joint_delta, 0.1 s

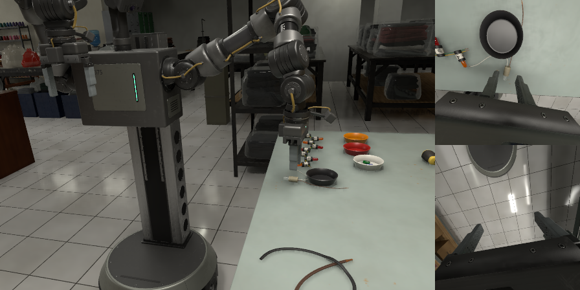R joints 146 -13 -118 79 -56 61 -172, 451 74 291, 0 0 -100, 0 100 0, 110. L joints 1 121 -30 109 -53 21 8, 302 639 60, 0 -1 -100, 99 -16 0, 36. Torso joints 616. Camera 1174 672 424, -90 -27 -33, -26 96 -5

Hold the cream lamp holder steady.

R500500500501500500500500 L492491502502501486502500
